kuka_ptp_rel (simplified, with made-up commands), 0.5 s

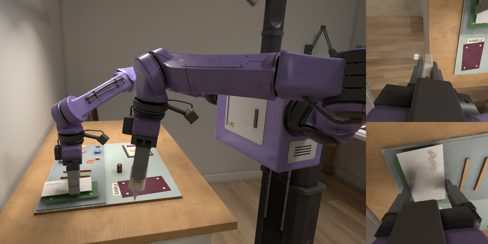R joints 106 12 53 58 -32 -86 66, 628 -116 884, -1 -1 -100, -10 -100 1, 86. L joints 123 45 69 103 -41 -94 61, 511 159 1022, 12 -11 -99, -36 -93 6, 23. Torso joints 702. Base. Camera 664 687 1268, -41 -88 -25, -91 42 4

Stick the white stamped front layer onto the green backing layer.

R: PTP_REL {A1 0.53, A2 -0.55, A3 -0.66, A4 2.83, A5 -0.67, A6 2.11, A7 2.02}
R: GRIP(83.8)
L: GRIP(0.0)
